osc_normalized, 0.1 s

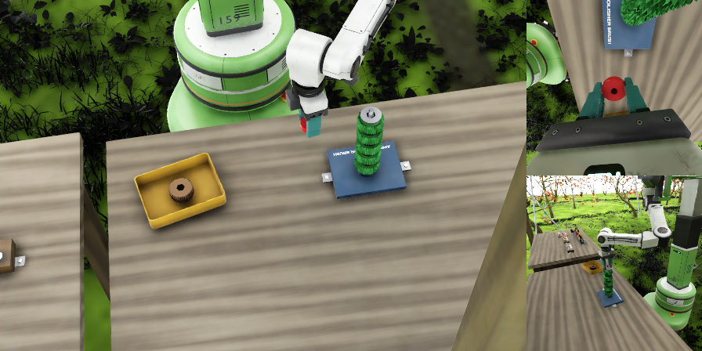R 735 82 160, 0 0 -100, 99 13 0, 38. Base. Camera 1765 -123 1522, -56 5 -83, 18 98 -6

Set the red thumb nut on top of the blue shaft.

[0.016, 0.041, 0.062, -0.002, 0.001, 0.114, 0.32, 0.000, 0.000, 0.000]
